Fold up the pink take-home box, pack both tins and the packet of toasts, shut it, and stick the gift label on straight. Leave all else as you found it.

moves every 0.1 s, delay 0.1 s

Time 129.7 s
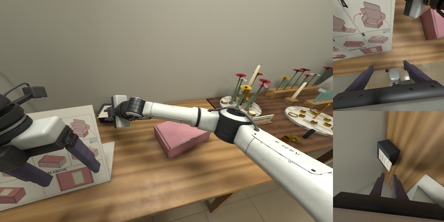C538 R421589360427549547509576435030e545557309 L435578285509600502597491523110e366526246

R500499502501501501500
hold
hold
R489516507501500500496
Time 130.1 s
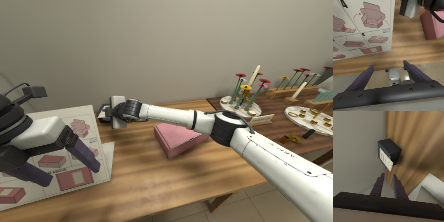C538 R420589361427548549507576436030e542559308 L435578285509600502597491523110e366526246

R480531515
R478529517500500501500
R483516516
R487506515
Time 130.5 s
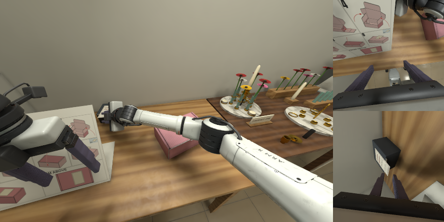C538 R413599366427547549507576436026e533562304 L435578285509600502597491523110e366526246

R490501514
R494499509
hold
hold
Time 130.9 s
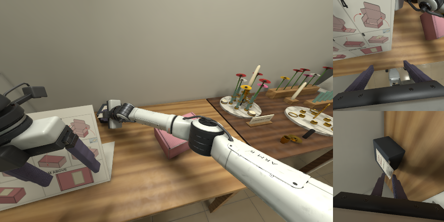C538 R409600371427547549506577436026e524560302 L435578285509600502597491523110e366526246

R500500500500501500474
hold
hold
hold
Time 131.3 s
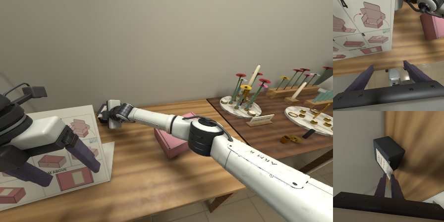C538 R409599371427547550506577436006e524560302 L435578285509600502597491523110e366526246

R501505499499500499500
R501510498 L499501501
R501509498
R500502498
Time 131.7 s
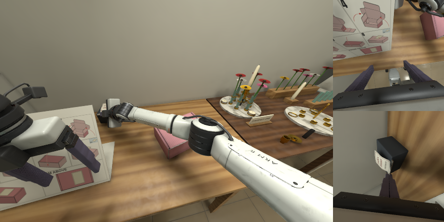C538 R409597372427545551505578438000e524559302 L435578285509600502597491523110e366526246

R500494499
R500485499
R502478500
R503473501
